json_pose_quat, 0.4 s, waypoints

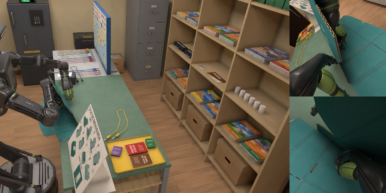R 333 1 880, -30 -4 -95, 94 17 -30, 0, tips 33 78 95, 23 88 126, 6 40 64, -10 37 59, -22 37 54. L 410 128 905, -2 13 -99, -12 98 14, 96, tips 15 12 123, 20 -97 126, 4 -106 125, -12 -107 122, -28 -103 103. Base. Camera 380 -1536 1899, 33 79 -52, 94 -34 7
{"right": {"position": [0.333, 0.001, 0.880], "rotation": [0.103, -0.636, -0.757, 0.113], "gripper": 0.000, "thumb": [0.033, 0.078, 0.095], "index": [0.023, 0.088, 0.126], "middle": [0.006, 0.040, 0.064], "ring": [-0.010, 0.037, 0.059], "little": [-0.022, 0.037, 0.054]}, "left": {"position": [0.410, 0.128, 0.905], "rotation": [0.005, 0.060, -0.996, -0.068], "gripper": 0.096, "thumb": [0.015, 0.012, 0.123], "index": [0.020, -0.097, 0.126], "middle": [0.004, -0.106, 0.125], "ring": [-0.012, -0.107, 0.122], "little": [-0.028, -0.103, 0.103]}, "base": [0.000, 0.000, 0.000]}

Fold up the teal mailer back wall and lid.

{"right": {"position": [0.330, -0.003, 0.868], "rotation": [0.111, -0.635, -0.753, 0.132], "index": [0.030, 0.116, 0.119]}, "left": {"position": [0.409, 0.127, 0.903], "rotation": [0.009, 0.054, -0.996, -0.072], "index": [0.025, -0.096, 0.127], "middle": [0.004, -0.107, 0.125], "little": [-0.028, -0.104, 0.102]}}
